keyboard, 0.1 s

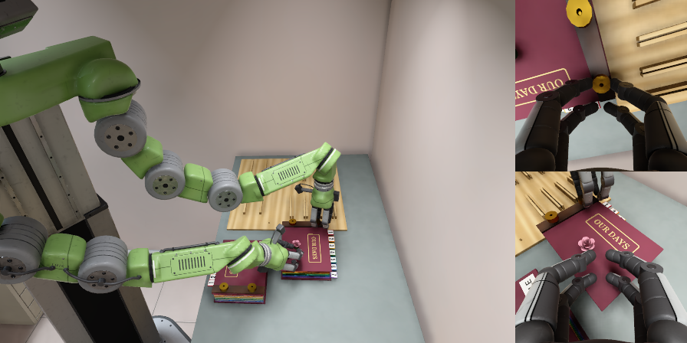R 43 835 745, 55 64 54, 71 0 -71, 12, tips 18 -14 146, 18 14 147, -18 14 146, -18 -14 146. L 154 841 885, 0 100 0, 37 0 93, 19, tips 19 17 147, 18 -18 147, -18 -11 144, -18 12 145. Base. Camera 904, -4 57 82, 100 7 0

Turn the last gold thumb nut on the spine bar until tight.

L> a2 s3 e12 x15
